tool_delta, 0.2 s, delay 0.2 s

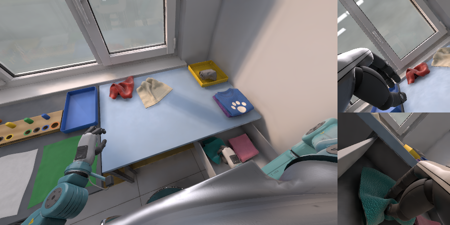R 281 681 210, -8 91 41, -18 -42 89, 3, tips 8 32 124, 21 47 124, 4 52 126. L -263 455 203, -4 77 64, 18 63 -76, 21, tips 15 -29 124, 21 -65 125, 4 -65 125. Base. Head -20 54. Camera 1308, 0 81 58, 100 0 0

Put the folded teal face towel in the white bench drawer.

R499496496502501499533t507487500i500527501m500520500 L500500500500500500501t500500500i500499500m500499500
